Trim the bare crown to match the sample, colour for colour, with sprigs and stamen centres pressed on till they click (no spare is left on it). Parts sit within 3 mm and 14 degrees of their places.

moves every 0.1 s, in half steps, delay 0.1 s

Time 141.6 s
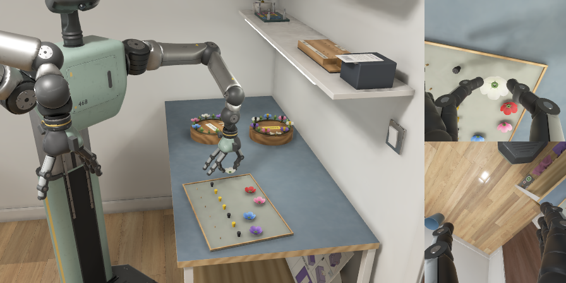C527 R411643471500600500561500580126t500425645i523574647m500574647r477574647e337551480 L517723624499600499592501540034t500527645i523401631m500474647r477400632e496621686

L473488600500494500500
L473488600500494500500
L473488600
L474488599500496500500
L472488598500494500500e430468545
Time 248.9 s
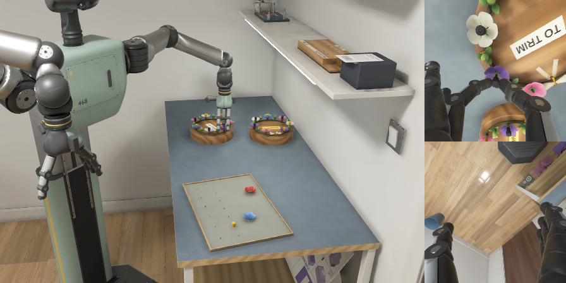C527 R411643471500600500561500580126t500425645i523574647m500574647r477574647e338551480 L516716721500600495508505600007t500514645i523414642m500489646r477421645e450610719

L498504499502500501500
L498506499
L496508499
L496506499
hold
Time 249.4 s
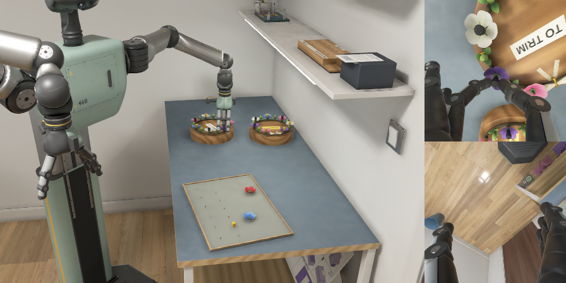C527 R411643471500600500561500580126t500425645i523574647m500574647r477574647e338551480 L516718721500600496508504600007t500513644i523414642m500488647r477423645e451610719

hold
hold
L498500499t500487494i500498499m500521490r500497499
L498506499t500480490m500531483
L498508501498502501500t500479489m500532481r500499500
L498508501i500499499
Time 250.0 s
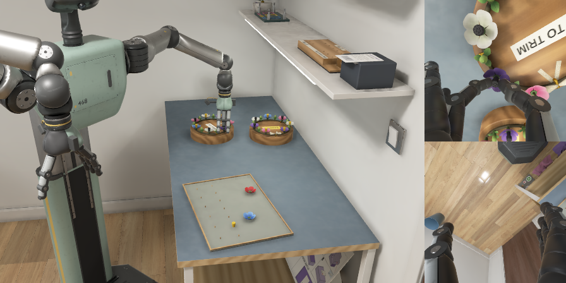C527 R411643471500600500561500580126t500425645i523574647m500574647r477574647e338551480 L516719721500600496508504600006t500513644i523412641m500489646r477420644e452611719

L498510501498500499500r500502501
L496514501
L496514501
hold
L498512501499500502500
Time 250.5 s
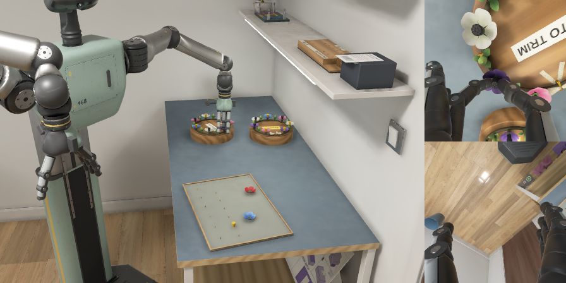C527 R411643471500600500561500580126t500425645i523574647m500574647r477574647e338551480 L516720721500600494509506599005t500512643i523415643m500489646r477421645e453611718

hold
Lt500482492m500529484r500501500
L496504501t500492497i500498499m500514495
L496496501t500501500i500499500m500501500r500499500
L496494501m500499500r500499500
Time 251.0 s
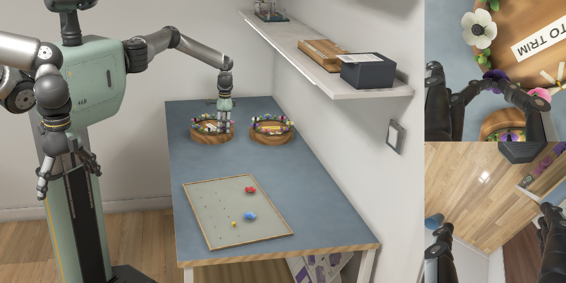C527 R411643471500600500561500580126t500425645i523574647m500574647r477574647e338551480 L516720721499600494509506599006t500512643i523415643m500488646r477423645e453611718

L496494499
L496484499t500500499i500501500
L496474499t500501500i500498499m500498500r500497499
L497468487500506500500t500504500i500499500m500496500e491500504
L500466469500514500500i500490494m500495500r500488493
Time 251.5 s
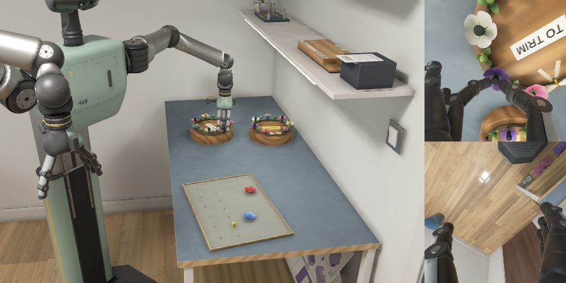C527 R411643471500600500561500580126t500425645i523574647m500574647r477574647e338551480 L516717721499600494509506599010t500514643i523415642m500487646r477421645e451610719

L502476438500520500500t500504501i500491494r500484490
L502492409500524500500t500503501i500492494r500484489
L502502393502526499500i500492494r500489492
L500506390502526499500t500502501i500493494
L500506392500526500500i500493494r500496496e536510489
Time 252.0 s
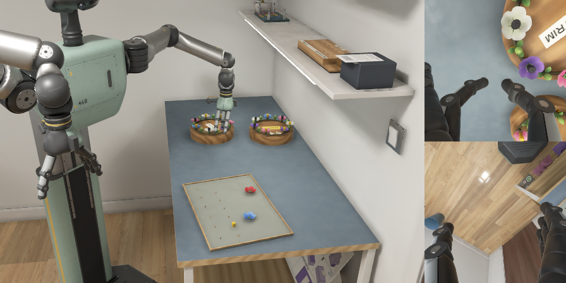C527 R411643471500600500561500580126t500425645i523574647m500574647r477574647e338551480 L516713702498600495528505596019t500519644i523404635m500482646r477403634e452609718

L500506390498526499500r500496497e543512487
L502506391500526500500r500497497e551508479
L500508390500526500500i500496496
L502506391500526500500i500497497
L502506391500526500500i500497497
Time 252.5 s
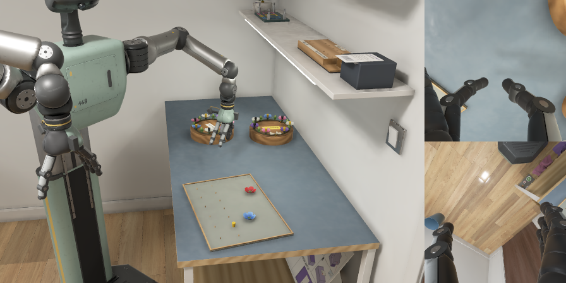C527 R411643471500600500561500580126t500425645i523574647m500574647r477574647e338551480 L516715672498600497551504586020t500520645i523400631m500482646r477398630e465611713

L500506390500526500500i500496497
L500506390501526498500
L502506391499526498500i500498498
L502506393498526499500
L500506392500526500500
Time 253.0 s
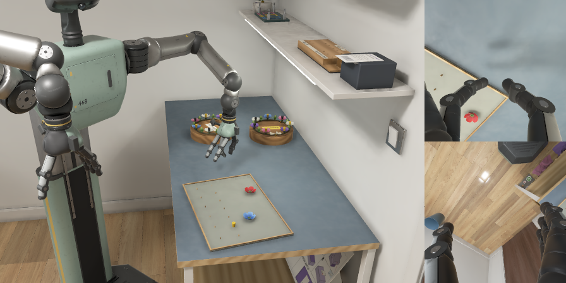C527 R411643471500600500561500580126t500425645i523574647m500574647r477574647e338551480 L517718642498600498570503571020t500520645i523397629m500482646r477398629e485613700

L502506393501526498500e573506414
L502506393501526498500
L504504391501526498500
L500506392500526500500
L502506393498526499500
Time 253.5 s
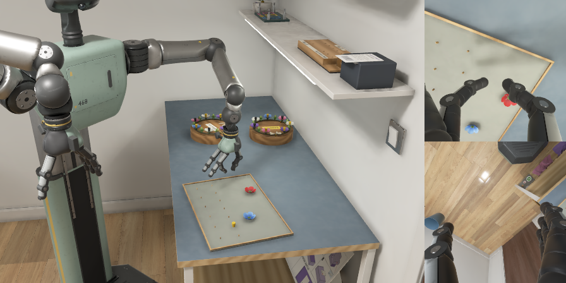C527 R411643471500600500561500580126t500425645i523574647m500574647r477574647e338551480 L517720611498600499586502551020t500520645i523397629m500482646r477397629e503615676

L502508393499526498500
L502508393501526498500e531506390
L502506393501526498500e524504388
L502504393499526498500e515508390
L502506393498526499500e507510390
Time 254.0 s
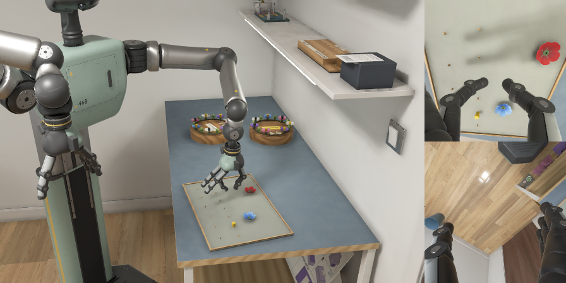C527 R411643471500600500561500580126t500425645i523574647m500574647r477574647e337551480 L518722581498600500596502528020t500520645i523397629m500482646r477397629e512618647

L502506393498526499500e500508392
L502506399499526498500e493508395
L502508407499526498500e487508401
L500512430499522498500
L499520458499518498500
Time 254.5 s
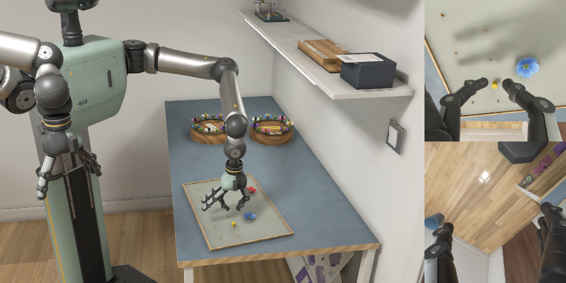C527 R411643471500600500561500580126t500425645i523574647m500574647r477574647e337551480 L518724552499600500600501503020t500520645i523397629m500482646r477397629e511620618

L501516482499512498500
hold
hold
hold
hold
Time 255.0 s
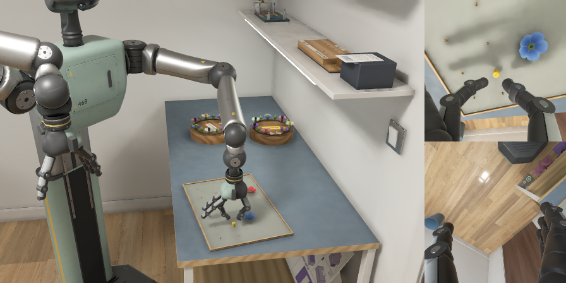C527 R411643471500600500561500580126t500425645i523574647m500574647r477574647e337551480 L518728546500600499600500494020t500520645i523397629m500482646r477397629e509622612

hold
hold
L499500504
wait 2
L499498504
hold
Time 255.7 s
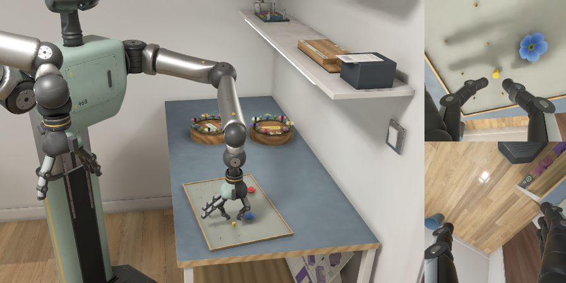C527 R411643471500600500561500580126t500425645i523574647m500574647r477574647e337551480 L518728546500600499600500494020t500520645i523397629m500482646r477397629e509622612

L499504502
L499522502
L499534504
L499526504
L500510500
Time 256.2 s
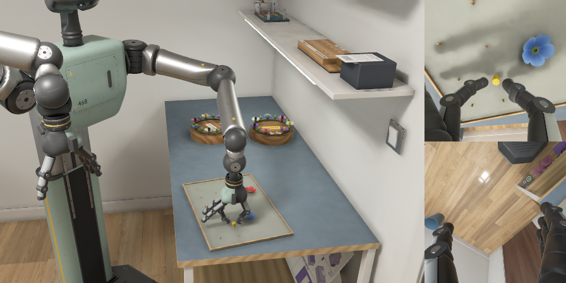C527 R411643471500600500561500580126t500425645i523574647m500574647r477574647e337551480 L518733547500600499600500494020t500520645i523397629m500482646r477397629e508624611

hold
hold
L497498503t500499500
Lt500496500m500504500
Lt500495500
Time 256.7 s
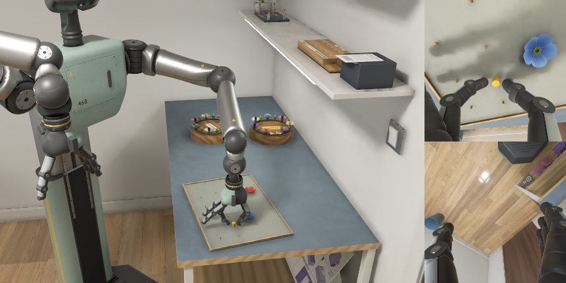C527 R411643471500600500561500580126t500425645i523574647m500574647r477574647e337551480 L518734547500600499600500494020t500520645i523397629m500482646r477397629e508625611

Lt500495500m500505500
Lt500495500m500505500
Lt500495500m500505500
Lt500498499m500502499
Lt500496498i500503503m500507497r500503503
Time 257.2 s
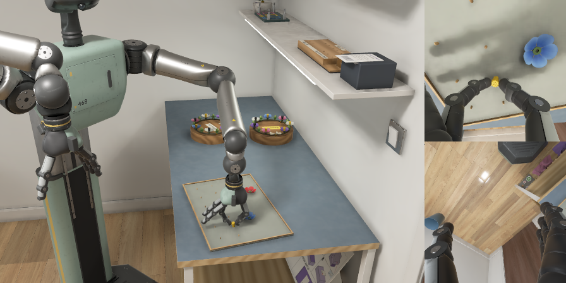C527 R411643471500600500561500580126t500425645i523574647m500574647r477574647e337551480 L518734547500600499600500494009t500514645i523397629m500487647r477397629e508625611

Lt500493496i500506505m500512494r500506505
L499490502t500492497i500506505r500506505
L499480502t500492497i500506505m500512495r500506505
L499468512i500506505r500506505
L498462531499500502500i500506505r500507505
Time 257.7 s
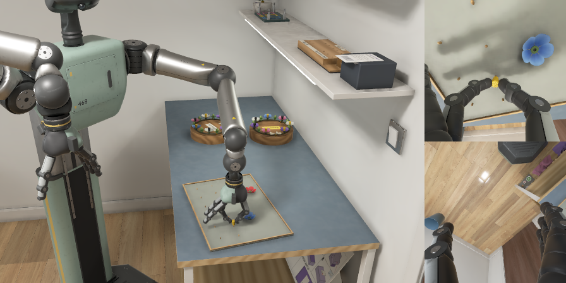C527 R411643471500600500561500580126t500425645i523574647m500574647r477574647e337551480 L518731547500600499600500494007t500513644i523404635m500488646r477404635e508624611

L500468562i500506504r500507505
L500480593
L502486608i500503502r500505503
L502490610i500505503r500503502e505482597
L499492612501500502500
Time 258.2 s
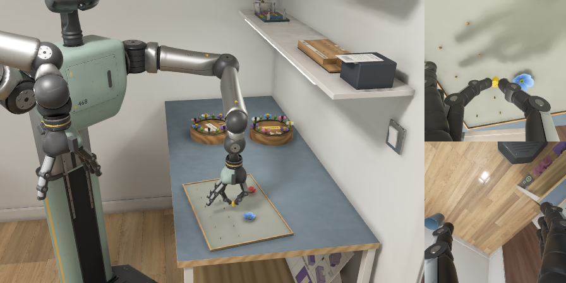C527 R411643471500600500561500580126t500425645i523574647m500574647r477574647e337551480 L519725568500600499600500494007t500513644i523411640m500488646r477413641e512619631

L498490609i500503502r500502501
L500490610i500502501r500501500
L499490612
L499490612r500502501
L500492610i500501500r500504502
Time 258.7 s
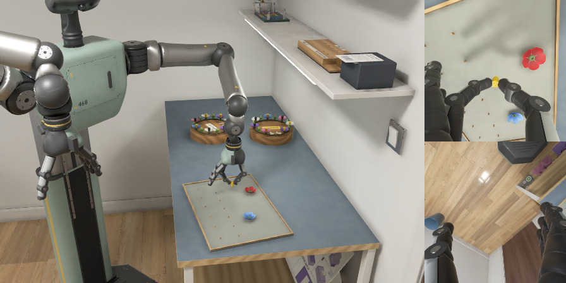C527 R411643471500600500561500580126t500425645i523574647m500574647r477574647e337551480 L520722599499600499600501494007t500513644i523416643m500488646r477415642e509616660

L500492610501502502500e461486585
L498490609i500502501
L498490607i500504502r500503501
L498492607
L500490608
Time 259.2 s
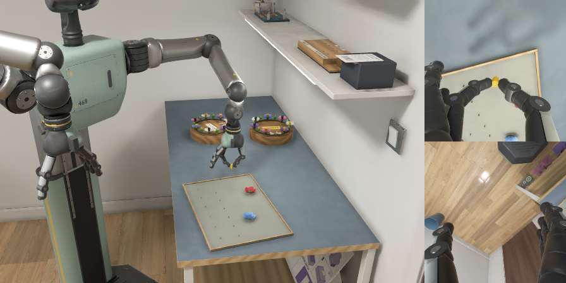C527 R411643471500600500561500580126t500425645i523574647m500574647r477574647e337551480 L521720629498600500600502493007t500513644i523419644m500488646r477420644e497613686

L500490610r500502501
L498490609499500502500
L498492607
L500490610
L498490609
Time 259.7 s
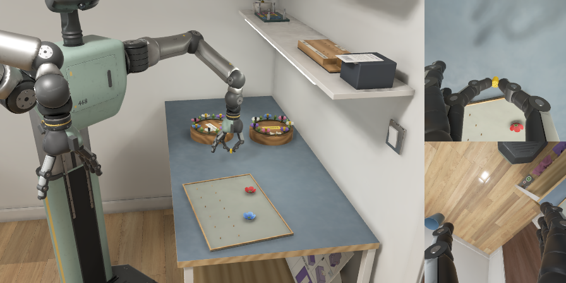C527 R411643471500600500561500580126t500425645i523574647m500574647r477574647e338551480 L522718659497600499600503493007t500513644i523421645m500488646r477422645e479613705

L498490609e448504532
L500490608e452506526
L501490606500500500500e461502521
L498490607e469498516
L498490609502500501500
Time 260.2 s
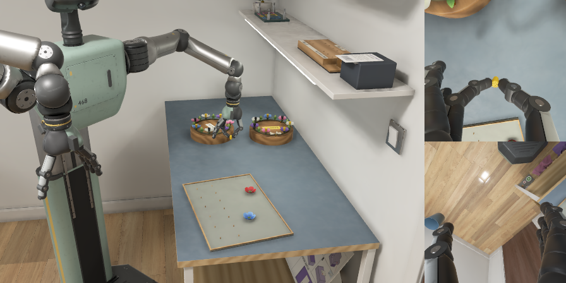C527 R411643471500600500561500580126t500425645i523574647m500574647r477574647e338551480 L522716690497600499600503493007t500513644i523421645m500488646r477422645e464613714

L498490609e483482508
L498490609
L498490609
L501490606502502501500
L500490608
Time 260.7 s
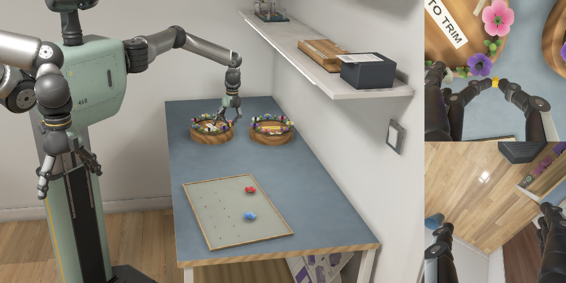C527 R411643471500600500561500580126t500425645i523574647m500574647r477574647e338551480 L523714720496600499600504492007t500513644i523421645m500488646r477422645e459610716

L498496593
L497504572
L499510541
L498514514
L496510501
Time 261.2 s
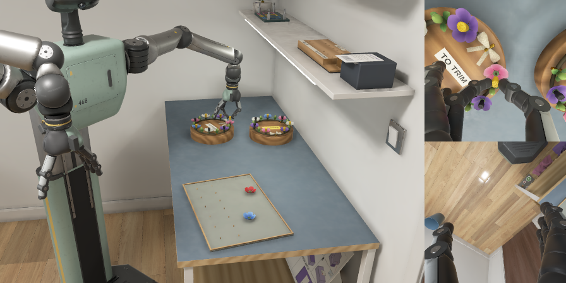C527 R411643471500600500561500580126t500425645i523574647m500574647r477574647e338551480 L524715739496600500600504491007t500513644i523421645m500488646r477422645e465610713

L496502499
hold
hold
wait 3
L497498497e498508501
hold
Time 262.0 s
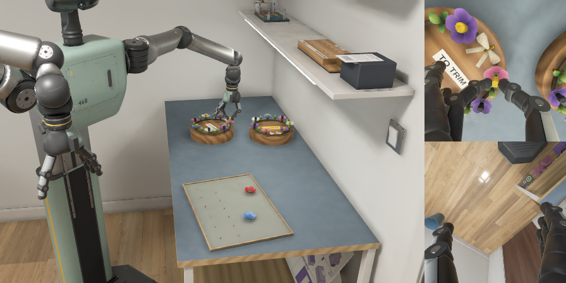C527 R411643471500600500561500580126t500425645i523574647m500574647r477574647e338551480 L524716739496600500600504492007t500513644i523421645m500488646r477422645e465610713

L497496497
hold
L496498499
hold
L498502499499500502500
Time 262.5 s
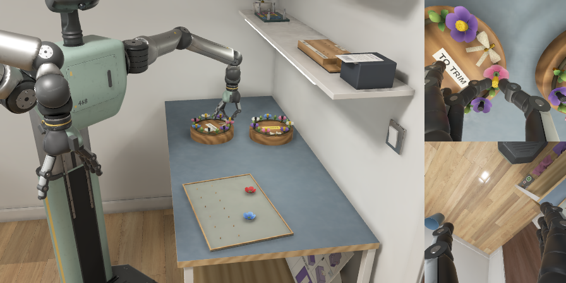C527 R411643471500600500561500580126t500425645i523574647m500574647r477574647e338551480 L524716739496600500600504492007t500513644i523421645m500488646r477422645e465611713

L498506501
L498508499501500502500
L498508499
hold
hold
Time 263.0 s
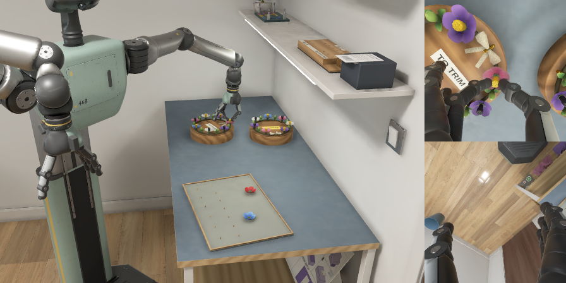C527 R411643471500600500561500580126t500425645i523574647m500574647r477574647e338551480 L524719739494600501599506492007t500513644i523421645m500488646r477422645e467611712

Lt500491497i500501500
L496500499t500485493i500499499m500521490r500497498
L498506499t500478489m500531483r500497499
L498508499499500502500i500499500r500499499
L498508499i500501500r500501500
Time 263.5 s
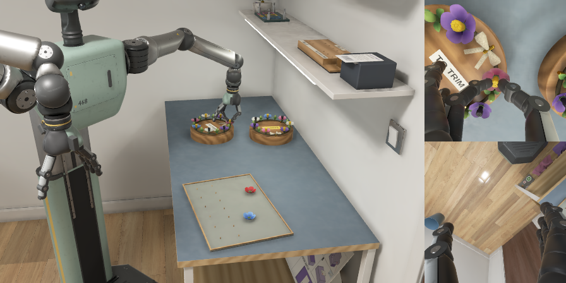C527 R411643471500600500561500580126t500425645i523574647m500574647r477574647e338551480 L524720739494600501599506492006t500512644i523420644m500489645r477420644e468612712

L498510499t500479489i500502501r500502501
L498512499501500502500
L498512499
hold
hold
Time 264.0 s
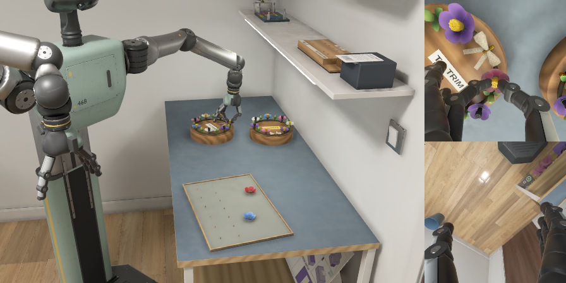C527 R411643471500600500561500580126t500425645i523574647m500574647r477574647e338551480 L524721739492600501599508492005t500512644i523422645m500488645r477422645e470612710

L496510501
Lt500484492m500525487
L496502499t500494497m500510496
L496494499t500501500m500500501
L496494499m500499500
L496492499
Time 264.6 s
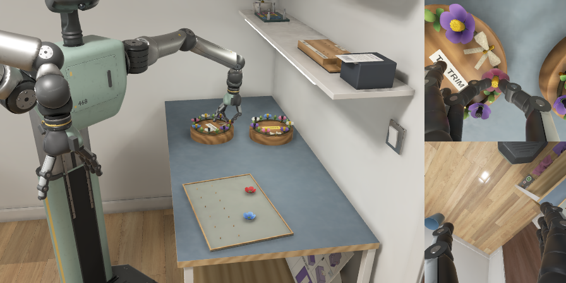C527 R411643471500600500561500580126t500425645i523574647m500574647r477574647e338551480 L524720739492600501599508492009t500514644i523422645m500487646r477422645e470612711

L496482499t500500499m500500499
L495470497t500502500m500498500
L486464490499500498500t500506500i500493497m500494500r500493496
L476464483t500511501i500486492m500490501r500486492
L454470465t500513501i500483490m500488501r500486492
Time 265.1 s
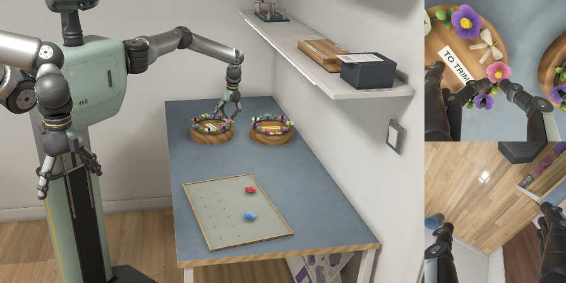C527 R411643471500600500561500580126t500425645i523574647m500574647r477574647e338551480 L522714737493600501599507492016t500517644i523418644m500483646r477419643e466610713

L434476445499500498500t500514501i500484489m500487501r500487491
L422482436499500496500t500514500i500489492m500487500r500489492e408470527
L418488435t500513500m500488500r500491493e416464519
L419492433499500498500i500496496e427472511
L424492434r500497497e430484508
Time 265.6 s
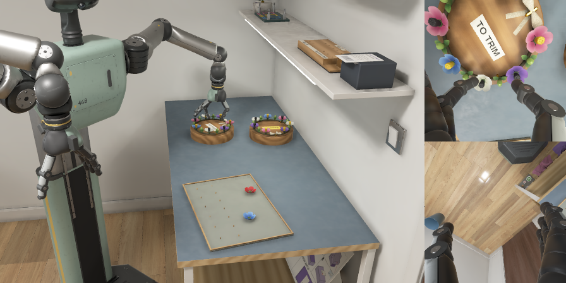C527 R411643471500600500561500580126t500425645i523574647m500574647r477574647e338551480 L503709722495600501600505492053t500536645i523400631m500465647r477400631e444603720

L423490434499500498500e426488505
L420490435e425490503
L420492435497500497500e428492499
L420492435e433490496
L425492439499500498500e438490494
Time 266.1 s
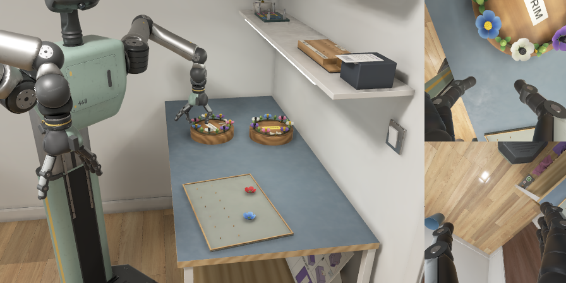C527 R411643471500600500561500580126t500425645i523574647m500574647r477574647e338551480 L482707705498600500600502492058t500539645i523398629m500463647r477398629e423599722

L434492445499500498500e446490492
L449492457e458492493
L464496472498500499500e477484494
L479498486e491484495
Le501490498
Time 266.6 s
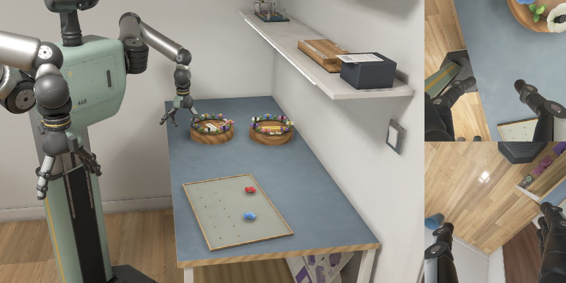C527 R411643471500600500561500580126t500425645i523574647m500574647r477574647e338551480 L468705693500600500600500492059t500539645i523397629m500463647r477398629e410596720

hold
L500500500
hold
hold
L498500501
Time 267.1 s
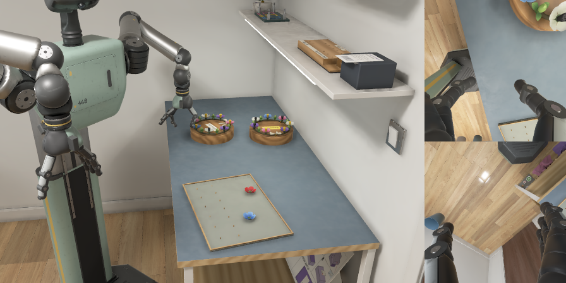C527 R411643471500600500561500580126t500425645i523574647m500574647r477574647e338551480 L467705693500600500600500492059t500539645i523397629m500463647r477398629e410595720

hold
L499500502
hold
hold
hold
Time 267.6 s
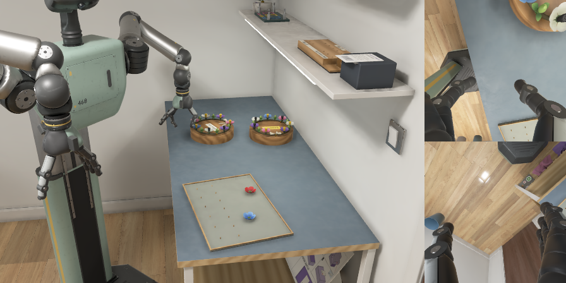C527 R411643471500600500561500580126t500425645i523574647m500574647r477574647e338551480 L467706693500600499600500492059t500539645i523397629m500463647r477398629e410595720

done
